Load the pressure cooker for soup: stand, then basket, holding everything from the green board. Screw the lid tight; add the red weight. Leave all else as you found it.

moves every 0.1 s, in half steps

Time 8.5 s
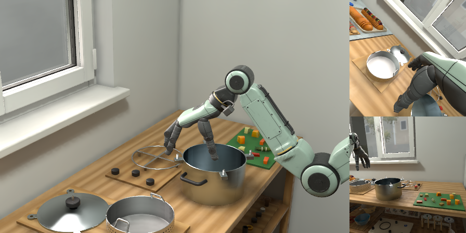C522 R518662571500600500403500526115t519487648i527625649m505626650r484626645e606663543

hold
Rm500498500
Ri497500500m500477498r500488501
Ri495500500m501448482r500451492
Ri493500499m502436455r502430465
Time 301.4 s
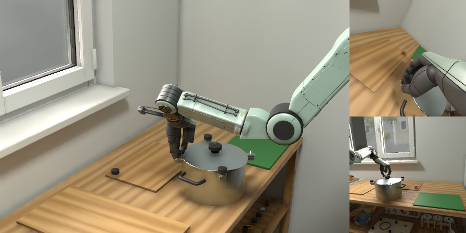C522 R508685620500600501545500589021t519535649i531575650m508577650r486552568e580634565

R500498500498572499500
R502498501500546500500
R502498501500516500500
hold
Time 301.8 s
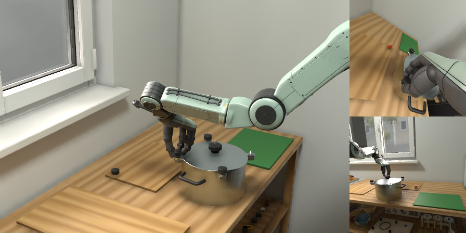C522 R508684620500600501573500568022t519535649i531575650m508577650r486552568e571626569

hold
R500498500498496499500t500506498i500497499m500498499
R500500500500494500500t500501500i500499500m500499500
R500498500500490500500t500499500i500501500m500501500
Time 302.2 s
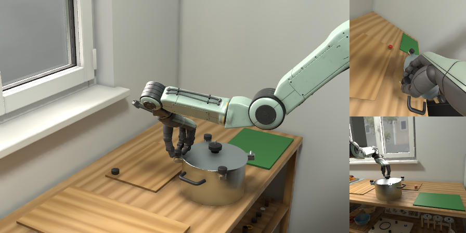C522 R508685620500600500572500569022t519534649i531575650m508577650r486552568e571626569

R501498498500482500500m500501500
R501500498500464500500t500499500i500501500m500501500
R500500500500446500500i500501500m500502500
R502500501500432500500t499496500i500504500m500505500
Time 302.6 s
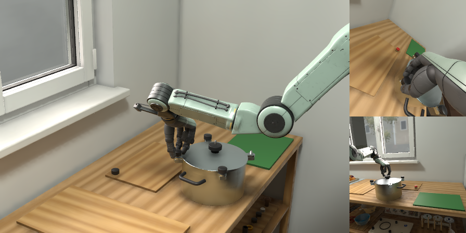C522 R508684620501600500551500586026t520533649i531577651m508578650r486552568e578632566

R503500499499424502500m500504500
R503500499501422503500t500498500m500501500r500499502
R502500501502422501500i500502500r500498506
R500500500500424500500t500501500r501497508
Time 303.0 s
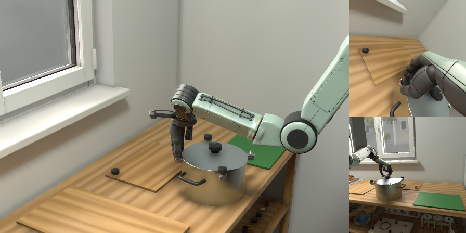C522 R509684620501600500495500600032t519530649i531581651m508581650r486550570e594641562

R500502500499426502500r501498508
R502502501499430502500m500501500
R502500501499434502500r500500503
R500498500499438502500r500500502
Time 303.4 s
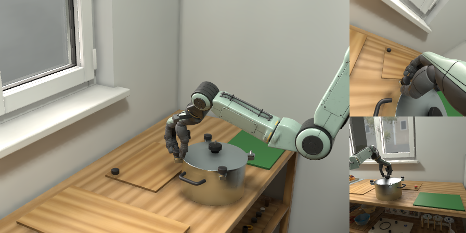C522 R509684620501600500444501583032t519531649i531582651m508582650r487548578e605645562

R500500500499440502500
R499500502499440502500
R501500503499440502500
R501500503499440502500
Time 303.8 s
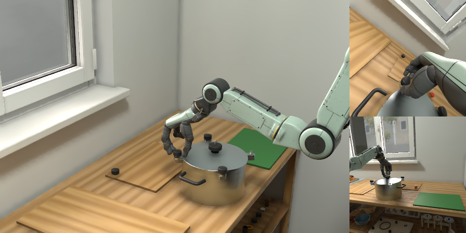C522 R509684620501600501413500549032t519531649i531582651m508582650r487548580e608645565

R499500502499438502500
R499500502498436499500
R502502501498436499500
R499500502498432499500
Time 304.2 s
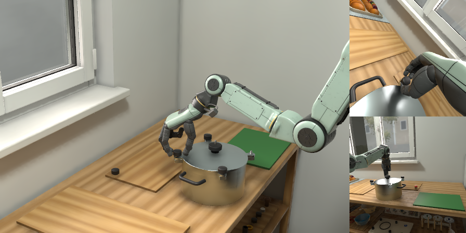C522 R509684620500600501400500502032t519531649i531582651m508582650r487548580e605643572

R499500502498426499500
R499500502498424499500
R500500500498422499500
R500500500498422499500
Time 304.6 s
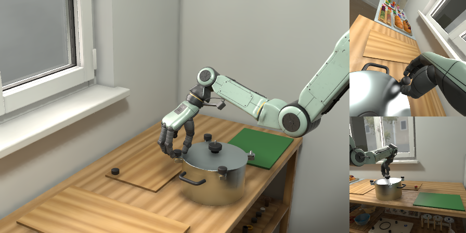C522 R509684621500600501415500447032t519531649i531582651m508582650r487548580e595636583

R499500502498422499500
R499498502498422499500
R500498500499426497500
R500498500501430498500
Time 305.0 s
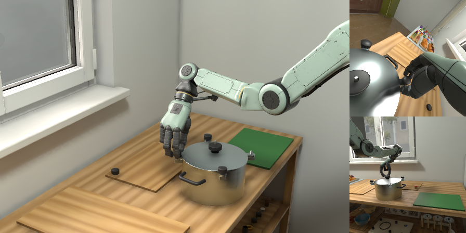C522 R509685621500600500459500409032t519531649i531582651m508582650r487548580e581623594

R498498499500436500500
R498498499500442500500
R501498498501460498500
R500498500501484498500
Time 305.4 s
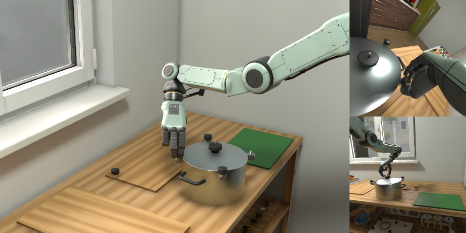C522 R508684621500600500500500400032t519531649i531582651m508582650r487548580e569609599

hold
hold
R500500500500504500500t500503500i500495499m500498500
R500500500500506500500t500506500i500493500m500495500
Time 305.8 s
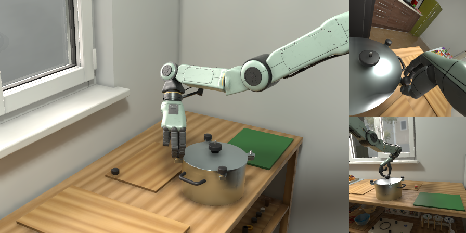C522 R508684621500600500500500400031t519531649i531581650m508582650r487548580e569609600

R500500500500508500500
R502500501500510500500t500505500m500495500
R502500501500518500500t500502499i499497499m500499500
R500502500500530500500t501505498i499495498m500498498r500500499
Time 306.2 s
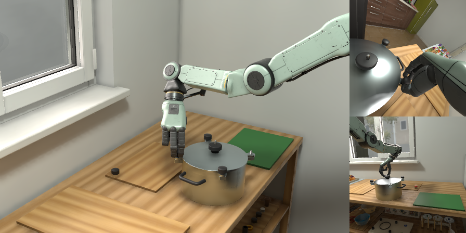C522 R508684621500600500491500400023t519535649i531576651m509578650r487548580e572612599

R500502500500546500500t502510497i499494498m499496498r500500496
R502500501500560500500
R502500501499568502500t502510498m500496499r500500496
R500500500501572503500r500500497
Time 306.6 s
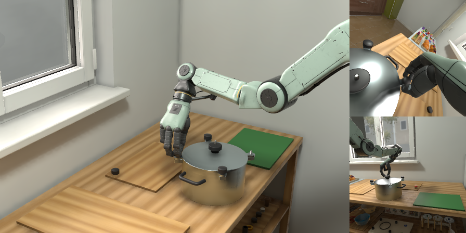C522 R508684621501600500450500413022t519536648i531576650m508578649r487548575e583625593

R500500500502576501500r500500497
R501500498500576500500r500500497
R500500500500574500500r500501497
R500500500500574500500
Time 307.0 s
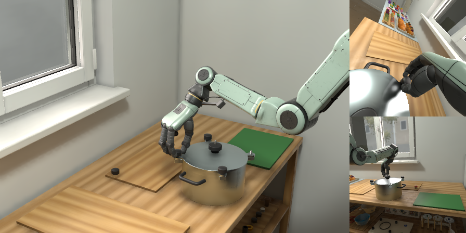C522 R509684621501600500411501455022t520536649i531576650m509578649r487549572e596637582

R501500498502574501500r500501497
R501500498502572501500
R500500500500568500500
R498500499500564500500i499494498r500502499
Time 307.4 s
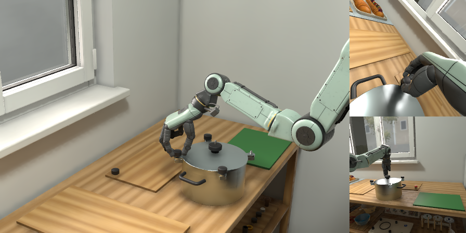C522 R509684620501600500400501508022t520536649i531576650m509578649r487550569e605643571

R498498499502562501500
R500498500502562501500
R500500500500560500500
R500500500500560500500
